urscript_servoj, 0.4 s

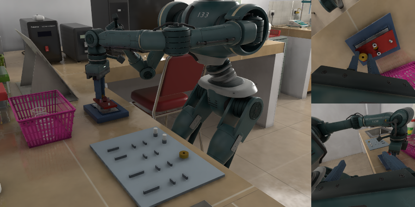R joints 11 28 16 130 -71 89 -37, 338 -153 215, 12 97 -20, 99 -12 3, 110. L joints 88 1 -91 63 -91 89 -162, 523 -36 66, 1 0 -100, 69 72 1, 24. Torso joints 319. Base. Camera 890 946 421, -49 -79 -36, -85 53 -1
servoj([0.1928, 0.4811, 0.2839, 2.2719, -1.2463, 1.5568, -0.6386]) # right
rq_move(0) # right
servoj([1.5445, 0.0234, -1.5857, 1.0925, -1.5962, 1.5450, -2.8334]) # left
rq_move(199) # left
set_torso([0.319])
set_base([0.000, 0.000, 0.0000])

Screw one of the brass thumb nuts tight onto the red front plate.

servoj([1.5437, 0.0237, -1.5839, 1.0961, -1.6032, 1.5475, -2.1340]) # left
rq_move(164) # left
set_base([0.000, 0.000, -0.0001])
